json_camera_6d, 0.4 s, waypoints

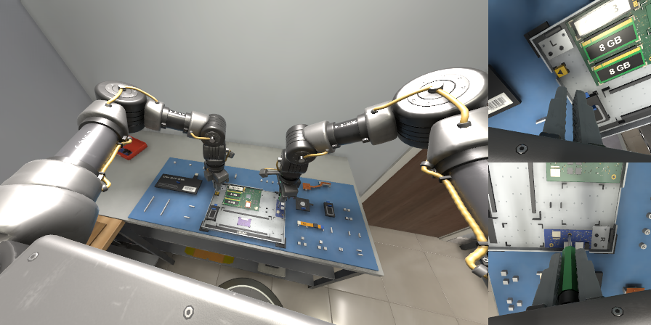R 150 135 648, 0 67 74, -6 -74 67, 16. L -117 104 704, -8 71 70, 61 59 -53, 9. Base. Head 14 48. Camera 690, 0 -67 -74
{"right": {"position": [0.150, 0.135, 0.648], "rotation": [-0.998, 0.045, -0.038, -0.059, -0.743, 0.667], "gripper": 0.016}, "left": {"position": [-0.117, 0.104, 0.704], "rotation": [0.786, -0.383, 0.486, 0.613, 0.587, -0.529], "gripper": 0.009}, "base": [0.000, 0.000, 0.000], "head": [0.243, 0.836]}

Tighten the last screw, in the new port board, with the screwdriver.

{"right": {"position": [0.151, 0.138, 0.651], "rotation": [-0.985, 0.128, -0.114, -0.171, -0.733, 0.659], "gripper": 0.000}, "left": {"position": [-0.117, 0.104, 0.704], "rotation": [0.785, -0.383, 0.486, 0.613, 0.587, -0.528], "gripper": 0.010}, "base": [0.000, 0.000, 0.000], "head": [0.241, 0.836]}
